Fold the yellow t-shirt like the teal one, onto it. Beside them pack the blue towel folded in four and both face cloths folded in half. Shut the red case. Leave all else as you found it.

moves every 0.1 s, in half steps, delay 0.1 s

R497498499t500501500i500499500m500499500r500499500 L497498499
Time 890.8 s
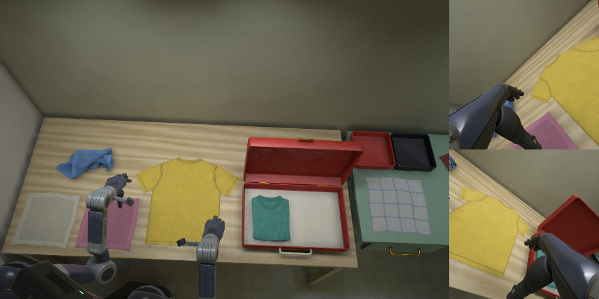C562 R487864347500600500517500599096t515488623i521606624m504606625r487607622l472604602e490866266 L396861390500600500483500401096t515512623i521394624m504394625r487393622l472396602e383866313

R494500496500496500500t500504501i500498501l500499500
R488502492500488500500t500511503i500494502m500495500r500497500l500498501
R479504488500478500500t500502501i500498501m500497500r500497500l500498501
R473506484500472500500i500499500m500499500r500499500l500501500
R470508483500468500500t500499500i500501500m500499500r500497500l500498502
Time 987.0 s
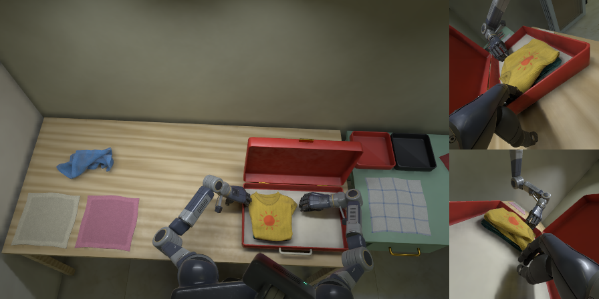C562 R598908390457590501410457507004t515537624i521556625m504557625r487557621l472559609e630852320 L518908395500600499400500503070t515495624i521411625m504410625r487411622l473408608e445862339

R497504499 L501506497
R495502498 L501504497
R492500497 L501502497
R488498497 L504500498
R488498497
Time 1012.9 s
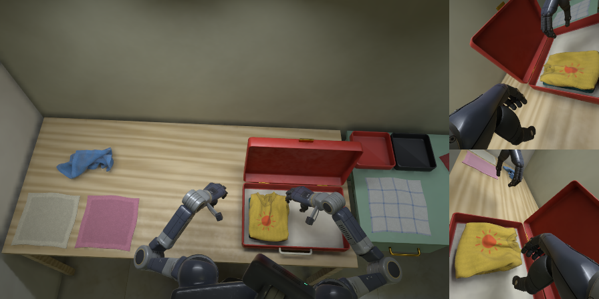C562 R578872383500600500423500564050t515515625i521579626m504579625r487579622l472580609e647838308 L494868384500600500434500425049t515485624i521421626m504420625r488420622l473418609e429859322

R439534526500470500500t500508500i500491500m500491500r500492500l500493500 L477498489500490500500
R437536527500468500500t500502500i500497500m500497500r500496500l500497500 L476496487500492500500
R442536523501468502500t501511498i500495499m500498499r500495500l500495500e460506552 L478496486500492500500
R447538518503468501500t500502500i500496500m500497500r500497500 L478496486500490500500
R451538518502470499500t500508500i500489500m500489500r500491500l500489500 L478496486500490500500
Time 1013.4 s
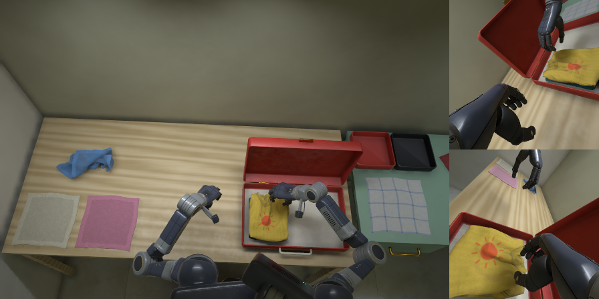C562 R562882390500600499408500539032t516525623i521571625m504573625r487571622l472573609e637840322 L488867382500600500441500420049t515485624i521421626m504420625r488420622l473418609e429861317

R454540515500472500500t499508501i500489500m500489500r500490500l500489500 L476494487500492500500
R458540513501476502500t500509500i500495500m500490500r500495500l501494500 L476494487501492502500
R460540510503480501500t500503500i500496500m500495500r500496500l501497500 L476494487501492502500
R466540507502482499500i500499500m500501500 L477494489500492500500
R476538505500486500500t500507498i500495499m500499499 L482494491500494500500
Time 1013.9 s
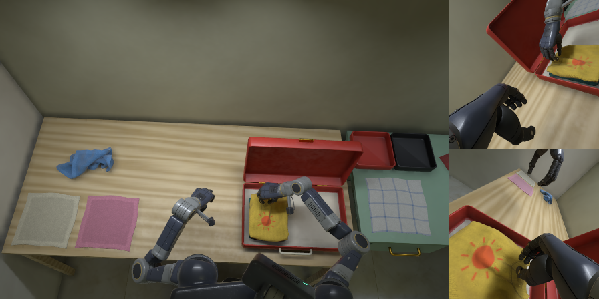C562 R550893394500600500401500517011t515534624i521560625m504560625r487561622l473562610e625843332 L482866379500600500447500415049t515485624i521421626m504420625r488420622l473418609e428862311

R485536500500490500500t500502500i500499500m500498500 L490496493500494500500
R493532499t500504499i500498499m500498500e486508504
R497528499t501509497i500494498m500497499r500497500l500498500e494506501 L501498497
R499520498t500500501i500499500m500501500r500495500l500495500e495506498
R497512497t500503499i500499500m500499500r500495500
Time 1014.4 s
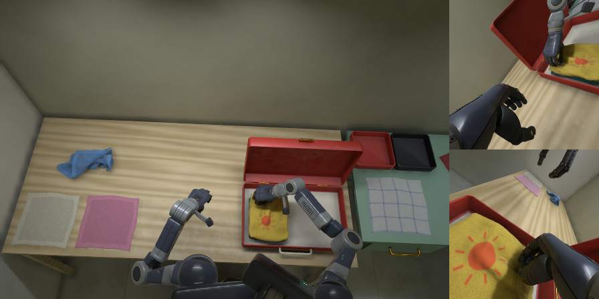C562 R547902395500600500401500511000t516542622i521554624m504557624r487558622l473560610e619846334 L480865378500600500450500413049t515485624i521421626m504420625r488420622l473418609e428863309

R493504499t499494502i500504501m500502501r500501500l500501500
R487500500i500504501m500501501r500504500l500504500
R481500498i500505502
R478500499
R478500499i500504501m500501501
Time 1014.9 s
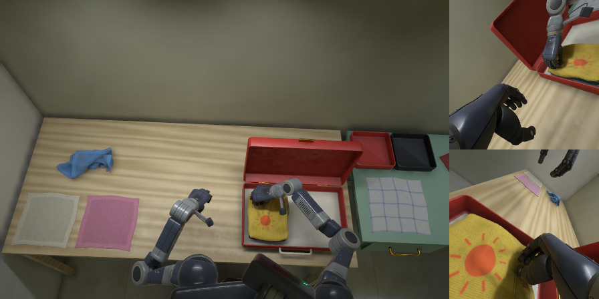C562 R543903395500600500401500511006t515536624i521556625m504558625r487559622l473561610e617847335 L480865378500600500450500413049t515485624i521421626m504420625r488420622l473418609e428862309

R481500498i500505501
R486496498
R490492498i500505502
R494480496m499502501
R495466494t500499500
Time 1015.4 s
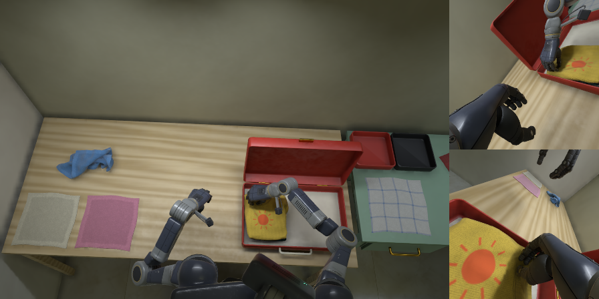C562 R539902395500600500401500511008t515536624i521560626m504558625r487559622l473561610e615846337 L480865378500600500450500413049t515485624i521421626m504420625r488420622l473418609e428862309

R497458495501504502500e513482505
R501458493501510502500t500498500i500500499m501501499r500502500l500502500
R507462490500520500500i500499499m501501499
R512464488500528500500t500497500i500501499m500502499r500503500l500503500
R517464483500532500500m500502500
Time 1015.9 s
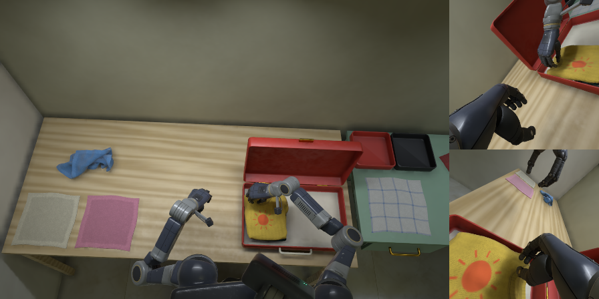C562 R539892394500600500402500521012t515534624i521561626m504560625r487561622l473563610e619843337 L480865378500600500450500413049t515485624i521421626m504420625r488420622l473418609e428863309

R521464479500532500500t500496500i500503500m500503500r500503500l500503500
R528464476500532500500e540484477
R534464473500532500500t500497500i500503500m500503500r500503500l500503499
R538464469500532500500
R542466467498532501500t501497500i500503500m500503500r500504500l500503500
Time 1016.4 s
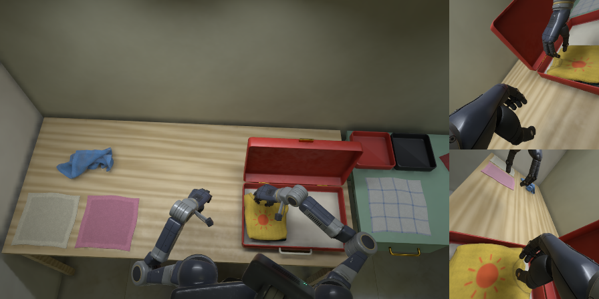C562 R546882388500600500413499550021t514529624i521565625m504564625r487565622l473567609e630839330 L480865378500600500450500413049t515485624i521421626m504420625r488420622l473418609e428862309

R548464465498532501500
R551464463500532500500t500497500i500503500m500503500r500503500l500503500
R551468463499530498500t500498500e538488458
R548472465499526498500t500498500m500502500r500502500l500502500e532486461
R539478471500520500500e525492464
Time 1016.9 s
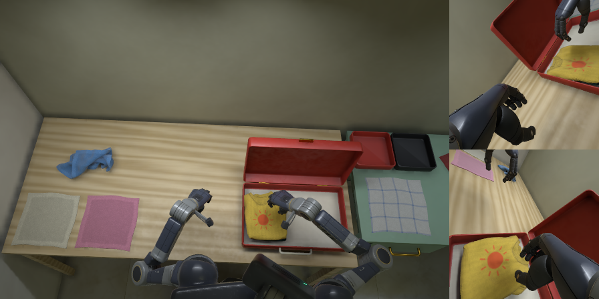C562 R560873379500600500432499573028t515525624i521569625m504568625r487569622l472571609e641838318 L480865378500600500450500413049t515485624i521421626m504420625r488420622l473418609e428863309

R529484478498514501500
R514492487
R505496496
hold
hold
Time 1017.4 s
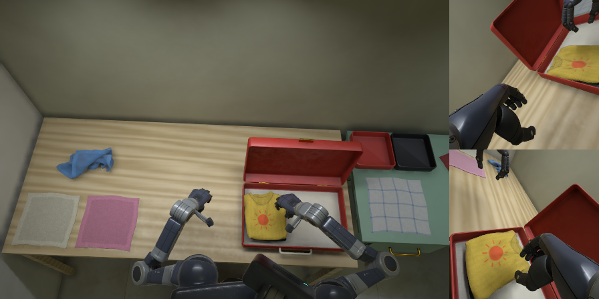C562 R565870375499600500438500579029t515525624i521569625m504569625r487570622l472572609e645837312 L480865378500600500450500413049t515485624i521421626m504420625r488420622l473418609e428862309

hold
B501504501
B502511502
B504520504
B506527505
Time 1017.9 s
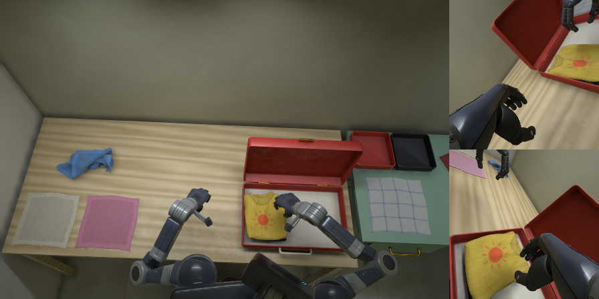C562 R563870375499600500438500578029t515525624i521569625m504569625r487570622l472572609e643837313 L478865378499600500450500413049t515485624i521421626m504420625r488420622l473418609e426862310

B507535507
B508541508
B510547509
B511553510
B512558512
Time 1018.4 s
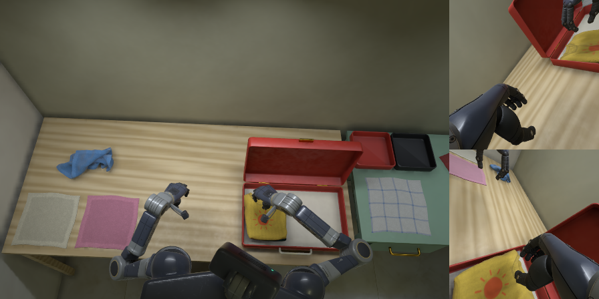C562 R538870385499600500435500576029t515525624i521569625m504569625r487570622l472572609e623837324 L453865385500600500453500412049t515485624i521421626m504420625r488420622l473418609e406862314

B512562513
B513564513
B514567513
B514568513
B514568514
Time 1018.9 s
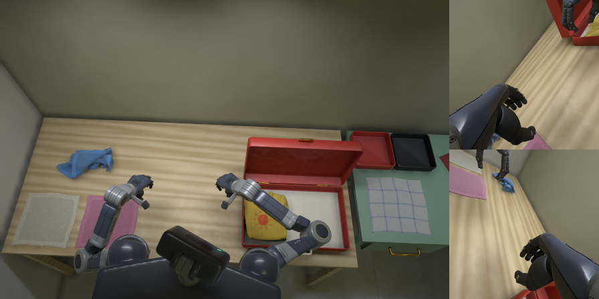C562 R498870398499600500432500573029t515525624i521569625m504569625r487570622l472572609e587837341 L413865394500600500458500409049t515485624i521421626m504420625r488420622l473418609e371862321

B513567514
B513566513
B513564512
B512561512
B511556512
